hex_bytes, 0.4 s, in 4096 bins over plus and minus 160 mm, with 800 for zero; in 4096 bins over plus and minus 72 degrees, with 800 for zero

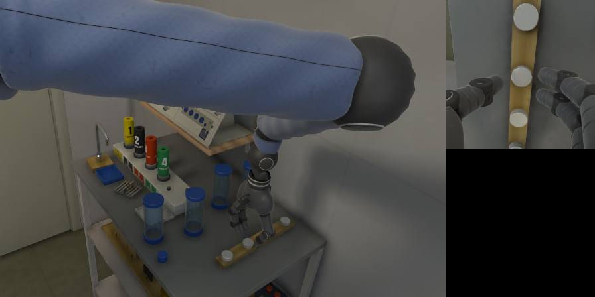R 142 753 808, 0 100 1, -65 0 76, 43, tips 0 -33 177, 15 32 178, -15 32 178. Base. Camera 814, 4 51 86, 100 -8 0

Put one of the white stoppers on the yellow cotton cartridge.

7FA807935800800800C4D80083D7FF8007C27FF8007BB7FF800800800
